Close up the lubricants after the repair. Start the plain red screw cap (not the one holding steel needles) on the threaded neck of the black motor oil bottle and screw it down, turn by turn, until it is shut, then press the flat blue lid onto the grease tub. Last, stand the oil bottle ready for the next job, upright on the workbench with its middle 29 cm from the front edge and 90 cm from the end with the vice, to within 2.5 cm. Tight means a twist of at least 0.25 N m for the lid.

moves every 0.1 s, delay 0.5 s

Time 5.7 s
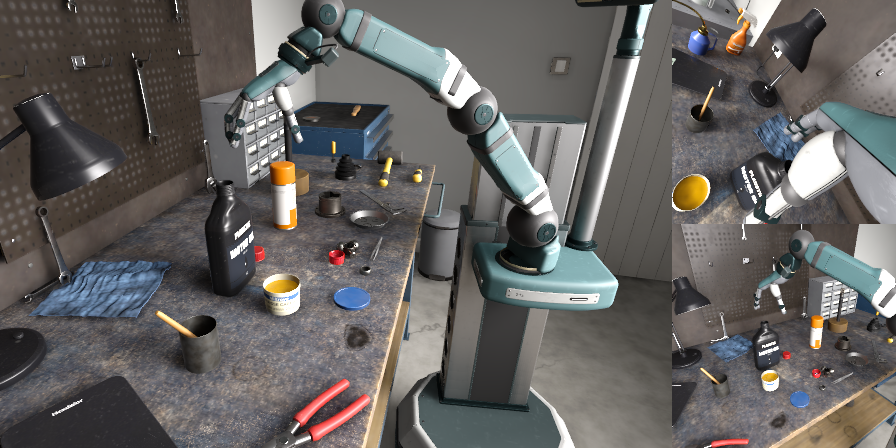C525 R468549450500600500403500476096t515488623i521606624m504606625e571541479

hold
Rm500498500
Ri498500500m500481499
Ri496500500m500456485
Ri495500500m501445462
Rm502459456
Ri498500500m502482469
Rm501496487
Rm500499494
Rt500501500i499499500m500500495
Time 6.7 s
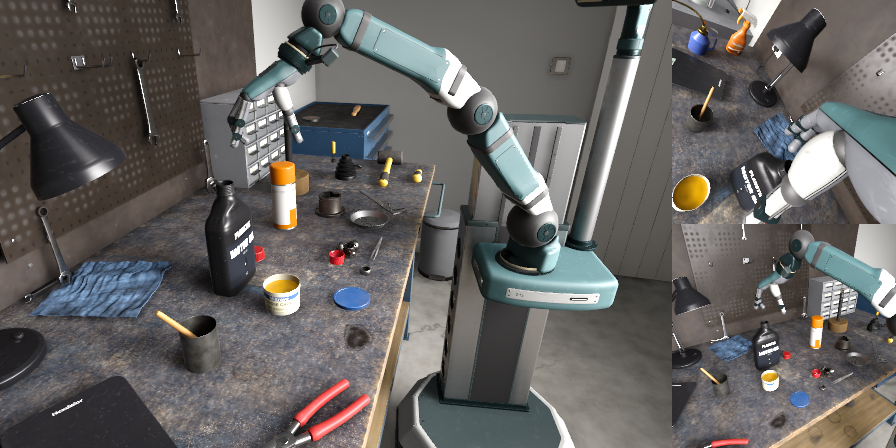C525 R468549450500600500403500476086t515488623i518605624m504572617e571541479

R500501501t500511501i499489501
R500503503499502500500t500514501
R499507509497505501500t500515501i500486501
R498513516495510501500t500512500i501489500
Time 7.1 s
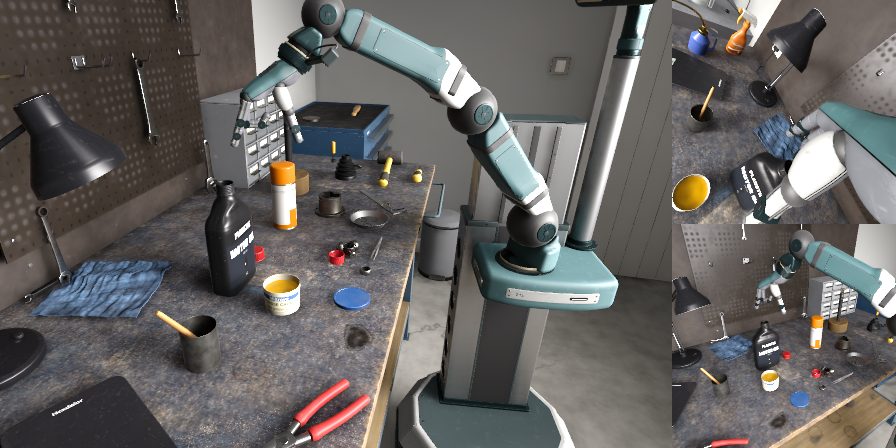C525 R468549450500600500403500476072t515488623i516605624m506544578e571541479

R496521526491515502500t500511501i501488501m500500499
R495528534488520503500t500504500i500496500m500500501
R495533541486523504500t500512499i500489499m500500499
R495535544485525505500t501523497i501479497m500500497
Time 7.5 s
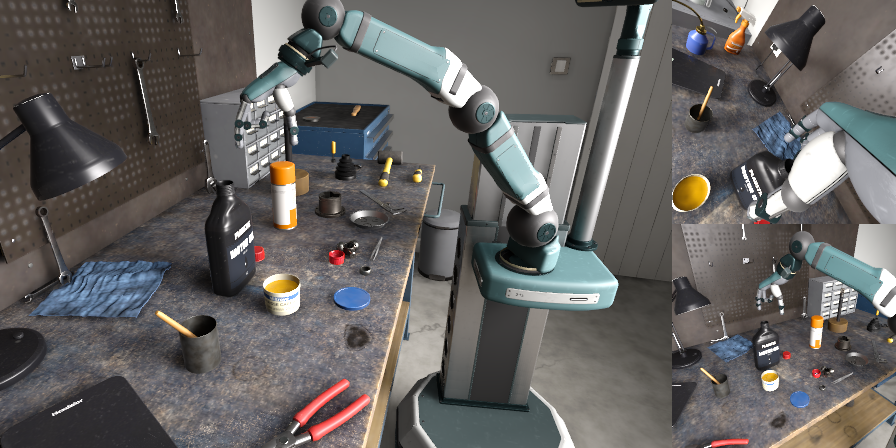C525 R468550451500600499402500478055t515499624i515595625m506544574e571541479

R495537545484525505500t500497500i500503500m500500501
R495538546484525506500m500500501
R495538546484524506500m500500502
R495538546484524507500
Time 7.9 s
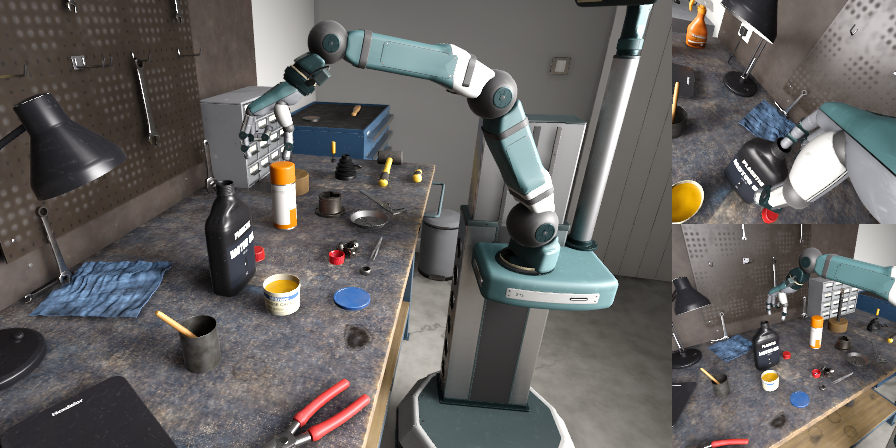C525 R466560462495599485400495504038t515510625i515583626m506544574e581534484

R495538544484522507500
R496539541485520507500
R497540535488516506500
R498540527491512504500
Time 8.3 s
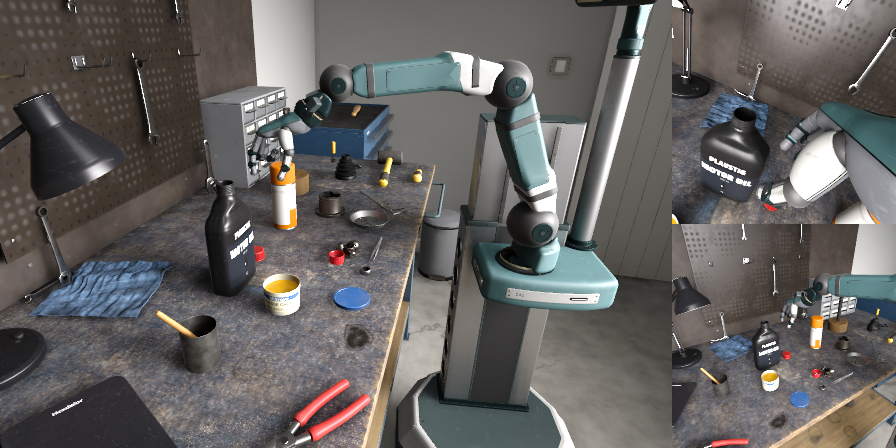C525 R464576480478592467409493541035t515512625i515582625m506544574e591530489

R499540518494508503500
R499539511
R499534506499502500500
R500526504500501500500
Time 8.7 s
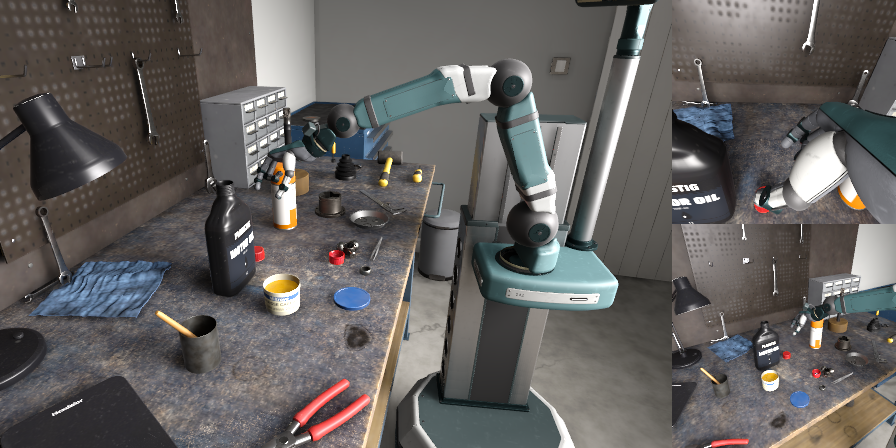C525 R461592496457580458427497569040t515509625i515584625m506544574e592530493

R500518502
R501510501
hold
hold
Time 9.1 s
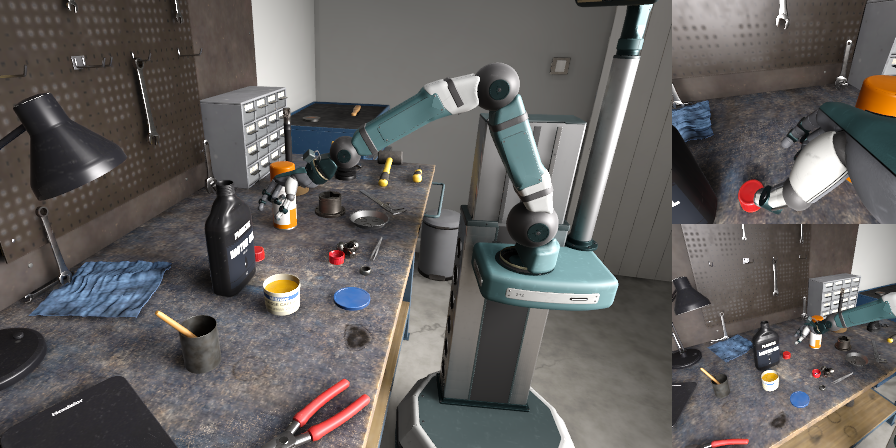C525 R460608503450575457435500576040t515509625i515584625m506544574e586532495

R499500500t500502500i500499500
R498503499t500505500i500496500
R497506497500499500500t501516499i501485499m500500498
R493513492500498500500t500506500i500494500m500500499
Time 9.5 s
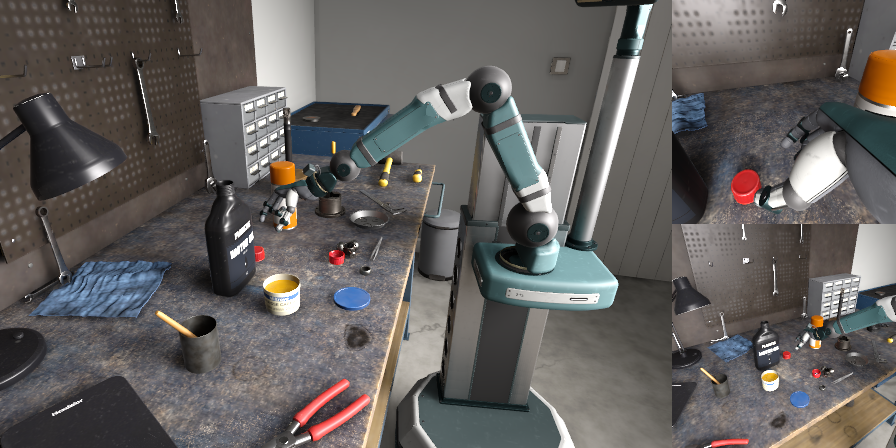C525 R460615504449575457435500576040t515509625i515584625m506544574e583533495

R490519488500498500500t500498500i500502500m500500501
R488522487500498500500m500500501
R489521488500498500500
R490517490500498500500
R492513492
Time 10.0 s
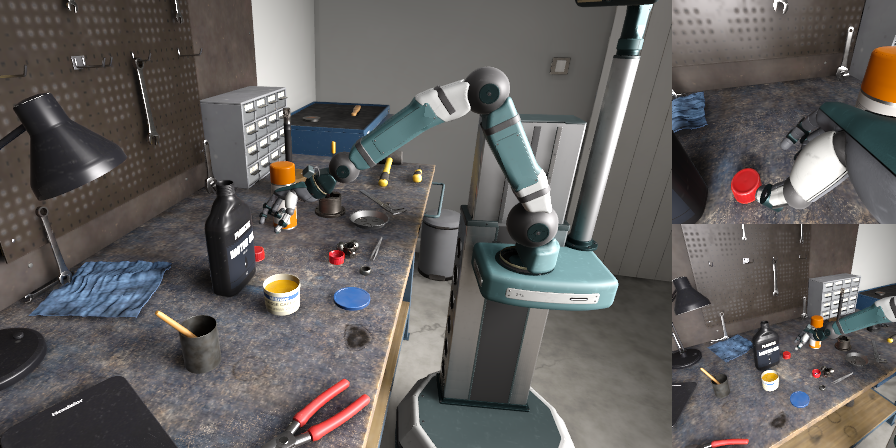C525 R459617503450575457435500576031t515515625i516579625m506544574e581534495

R494510493500499500500
R494508494
R496506496500499500500
R498504498
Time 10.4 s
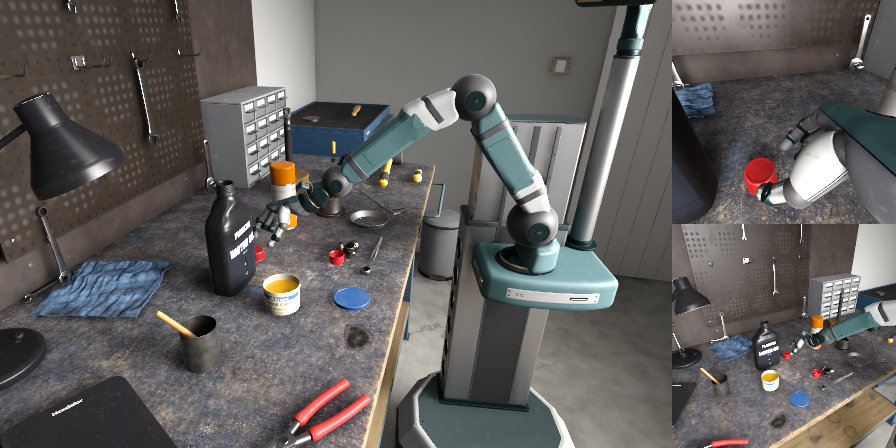C525 R455625498451575455432500574033t515514625i516580625m506544574e574538495

hold
hold
hold
Rt500506500i500495500
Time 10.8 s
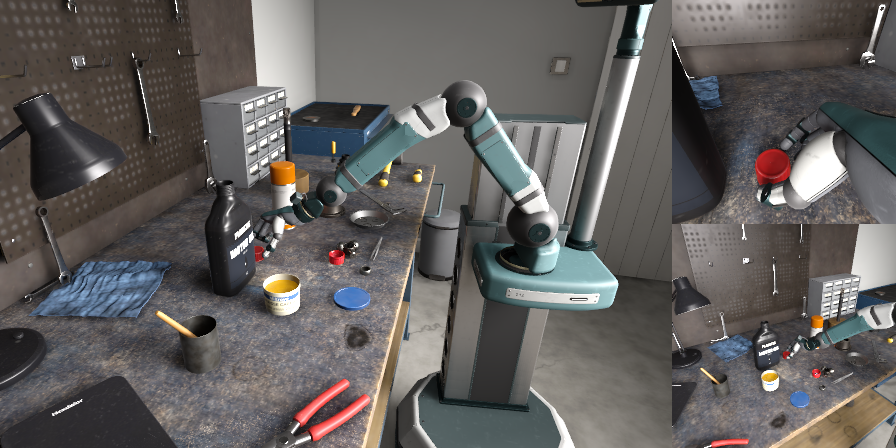C525 R451630495452575454431500572034t515513625i516580625m506544574e569541494

hold
Rt500506500i500495500
Rt500505500i500495500
Rt500504500i500495500
Rt500501500i500499500
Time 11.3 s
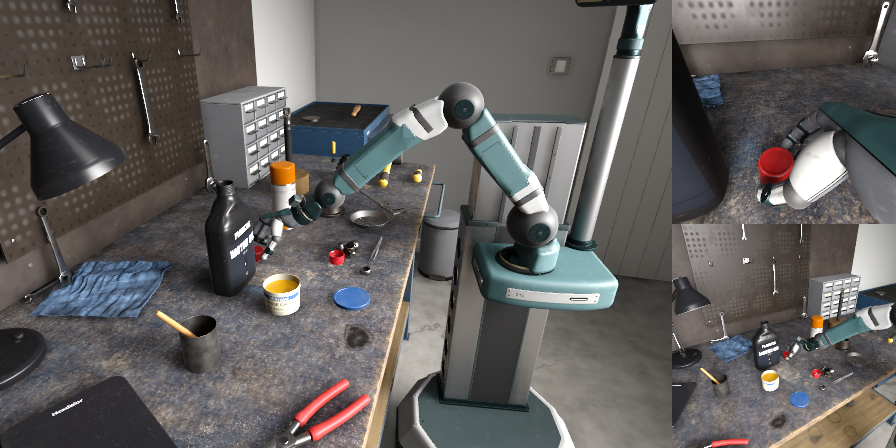C525 R451631494452575454431500572034t515513625i516580625m506544574e569542494

Rt500505499i500495499m500500499
Rt500510498i501491498m500500497
Rt500512498i501489498
Rt500513498i501488498m500500497
Rt501512498m500500497
Rm500500497
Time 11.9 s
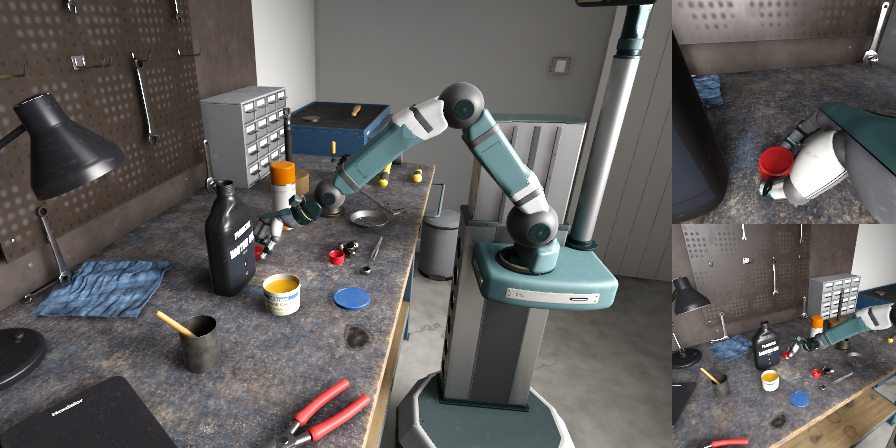C525 R451631494452575454431500572024t516520625i515574625m506544574e569542494

Rm500500497
R500498500
R500492500m500500497e500492500
R500486500e500486500
R500487500m500500497e499486500
R500494500e499493500
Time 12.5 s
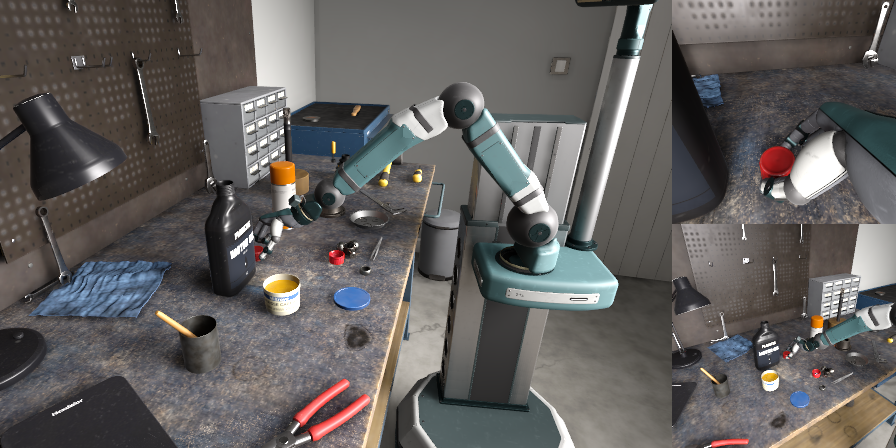C525 R451631494452575454431500572022t515521625i515573625m506544569e569542494

hold
Rm500501499
hold
hold
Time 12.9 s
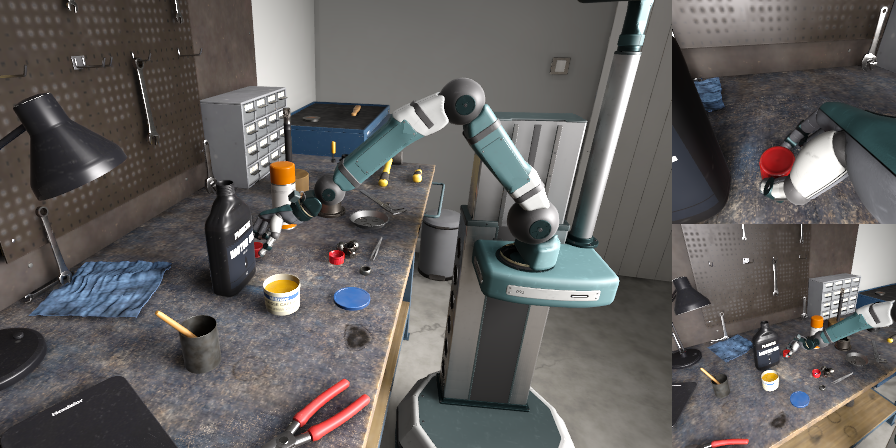C525 R451627494452575454431500572022t515521625i515573625m506544566e569538494

R500498500
R500496500
R500491500
R500483500
R500471500
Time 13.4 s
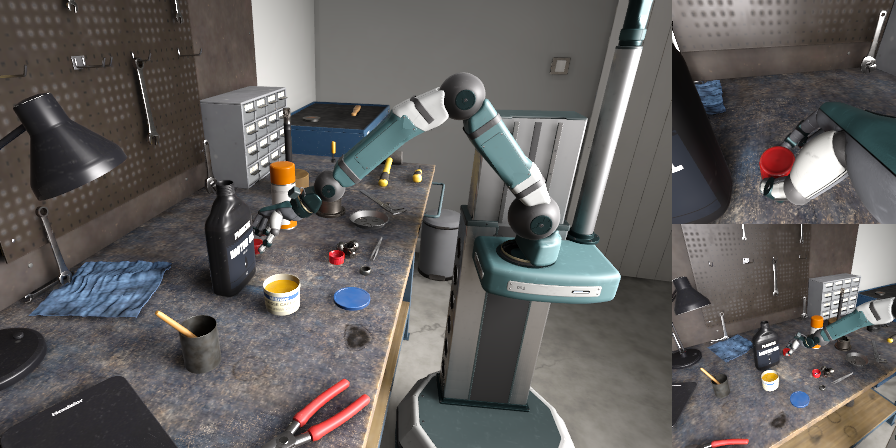C525 R451626494452575454431500572023t515521625i515573625m506545563e569537494

R501460500
R501449500
R500442499
R500438498
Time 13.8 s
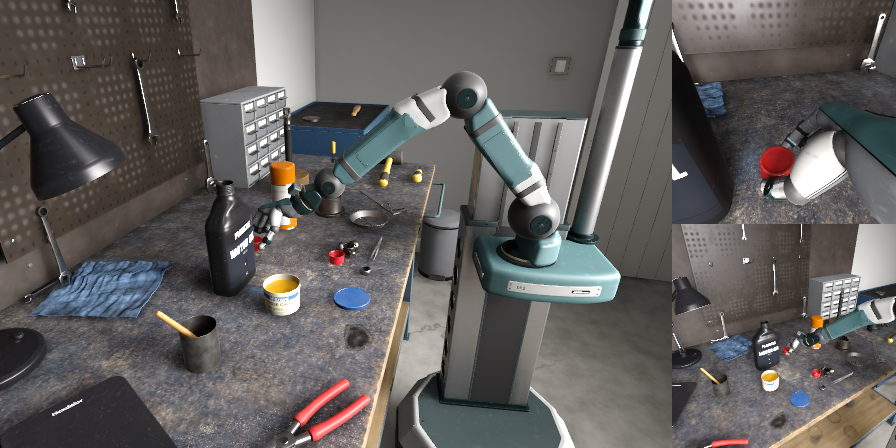C525 R451623494453575454431500572023t515521625i515573625m506545563e570536494

R500437497500499500500
R500439491500498500500
R501442485500497500500
R501448477500496500500
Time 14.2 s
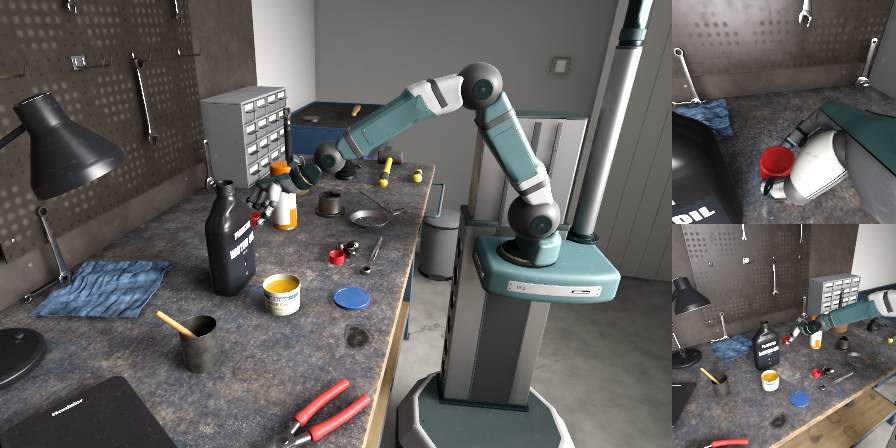C525 R451605494452575454431500572023t515521625i515573625m506545563e577531494

R501455472500495500500
R501466473500495501500
R501477478500496501500
R501487485
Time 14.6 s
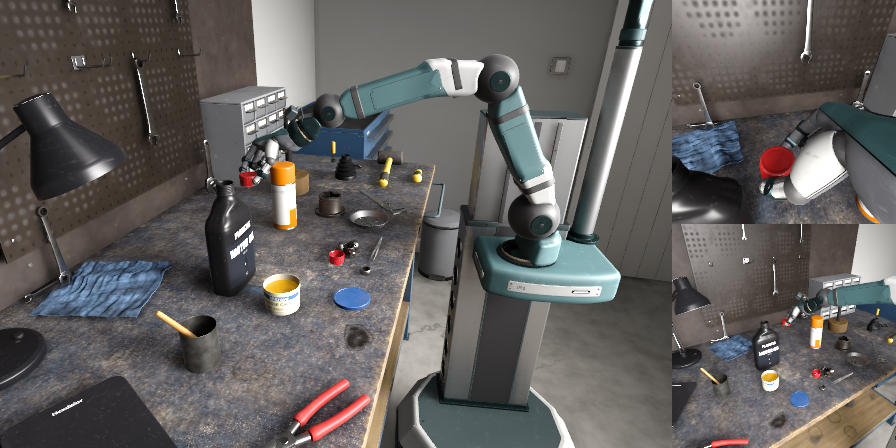C525 R451578492453575453429500571023t515521625i515573625m506545563e585527493

R500495492
hold
R500500499500500500500
R500500499
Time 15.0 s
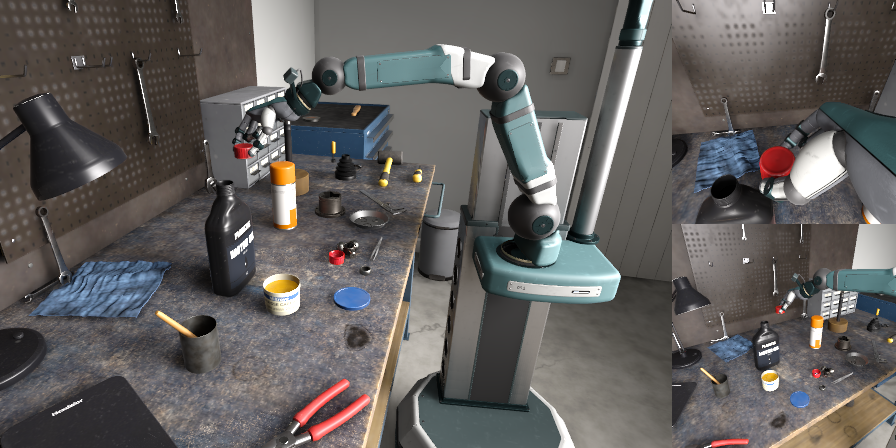C525 R452561481456575450425500566023t515521625i515573625m506545563e587526490

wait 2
R499501498t501510498i501490498
R497503495500499500500
R493506489500498500500t501509498i501491498
R489509483500497500500i501491499
